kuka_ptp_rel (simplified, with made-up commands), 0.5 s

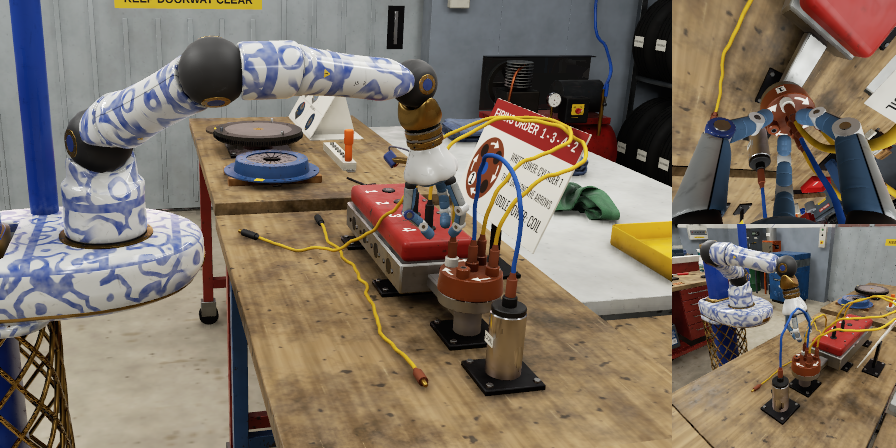R joints 62 63 78 85 -66 67 20, 616 -177 1016, 26 2 -97, 97 -2 26, 31, tips 0 -23 147, 21 12 147, -20 12 147. Torso joints 582. Base. Camera 150 -1378 1437, 22 92 -31, 97 -22 2

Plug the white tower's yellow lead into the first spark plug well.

PTP_REL {A1 4.21, A2 -8.09, A3 6.08, A4 8.89, A5 9.86, A6 6.45, A7 10.06}
GRIP(29.9)
